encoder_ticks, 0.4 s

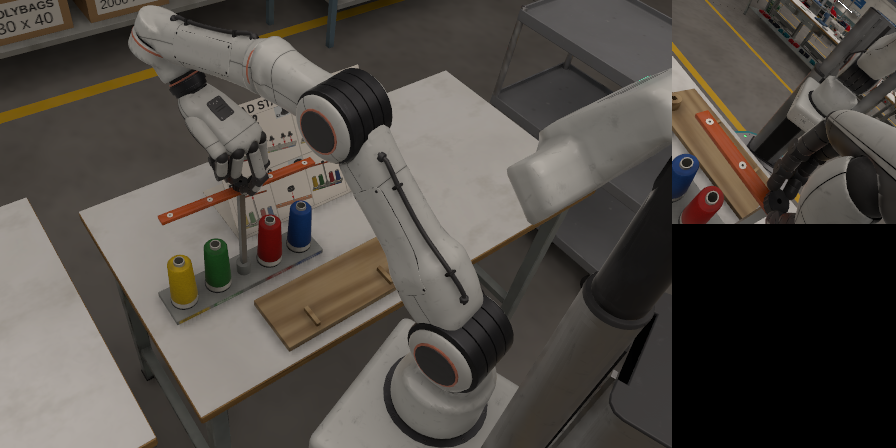R joints 7 39 67 -67 149 110, 571 -107 1058, -5 0 -100, -100 -2 5, 20, tips 18 44 176, 34 84 178, 9 86 178, -14 61 80, -32 60 72. Torso joints 552. Base. Camera -15 523 1890, 34 -58 -74, -81 -58 8
2131,2496,2808,1288,3747,3300,20,18,44,176,34,84,178,9,86,178,-14,61,80,-32,60,72,552,0,0,2048

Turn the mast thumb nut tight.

2137,2500,2802,1288,3757,3304,5,30,69,168,31,71,174,9,75,173,-14,62,79,-31,60,72,552,0,0,2048
